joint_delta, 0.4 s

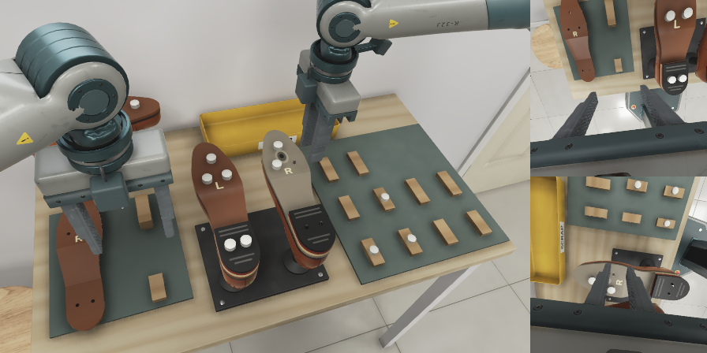R joints 121 4 -108 90 -58 77 -23, 546 78 215, -1 0 -100, -99 -17 1, 30. L joints 149 72 -119 132 -59 99 -112, 368 373 257, 0 -1 -100, 18 -98 0, 83. Torso joints 604. Base. Camera 77 268 736, 61 -14 -78, -14 -99 7

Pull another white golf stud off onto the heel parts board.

R485426498437505488510500 L500499500500501499501500 B500500500
